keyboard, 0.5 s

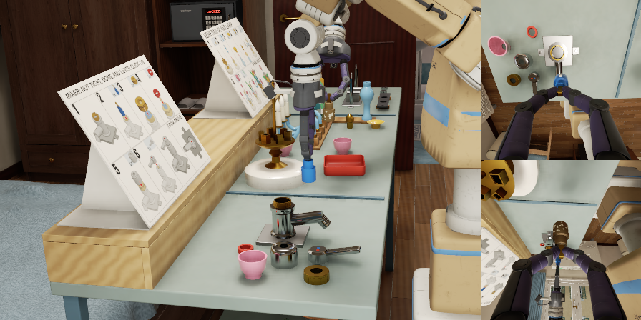R 198 347 1591, -14 82 -56, 97 0 -24, 1, tips 0 -8 145, 0 9 146. L 117 397 1299, 0 100 0, 25 0 97, 2, tips 0 8 145, 0 -10 146. Base. Camera 589, -2 30 95, 100 5 0

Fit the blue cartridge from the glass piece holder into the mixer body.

R> x1 L> a51 f25 w6 k2 e1 x2
